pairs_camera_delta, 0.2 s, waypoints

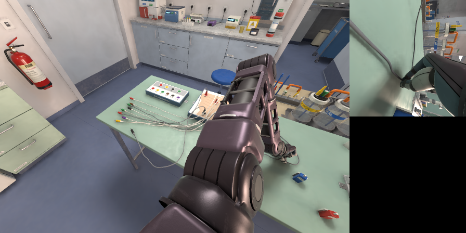R 482 193 562, 50 83 25, 67 -55 50, 0, tips 13 35 105, 14 46 106, 5 37 56, -8 35 50, -18 34 45. Base. Head -56 48. Camera 1413, 0 -67 -74

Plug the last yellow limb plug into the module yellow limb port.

position x=+0 y=+0 z=+0 grip=+3 thumb thumb_x=-1 thumb_y=-10 thumb_z=-1 index index_x=-1 index_y=+7 index_z=-1 middle middle_x=+0 middle_y=+0 middle_z=+5 ring ring_x=+0 ring_y=+0 ring_z=+3 little little_x=+0 little_y=+0 little_z=+3 | base forward=+0 left=+0 turn_left=+0.0
